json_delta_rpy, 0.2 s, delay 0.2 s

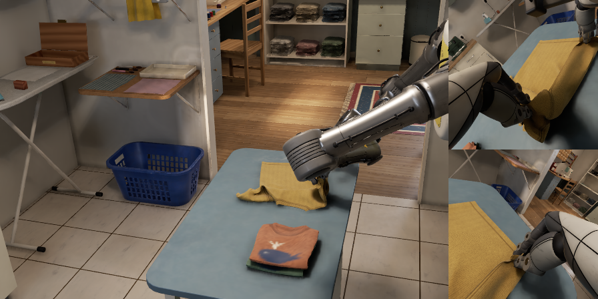R 489 -233 843, 21 0 -98, 57 -81 12, 0, tips 17 40 135, 26 54 136, 7 55 136, -11 51 132. L 453 5 892, 7 0 -100, -94 34 -7, 0, tips 17 -41 134, 26 -54 136, 4 -53 135, -11 -51 131. Base. Camera 219 1484 1703, 32 -85 -42, -94 -32 -5

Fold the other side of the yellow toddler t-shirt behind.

{"right": {"position": {"x": 3.8, "y": 1.2, "z": -4.3}}, "left": {"position": {"x": 11.9, "y": 2.9, "z": -12.4}, "rotation": {"roll": 0.0, "pitch": 1.1, "yaw": 0.0}}}
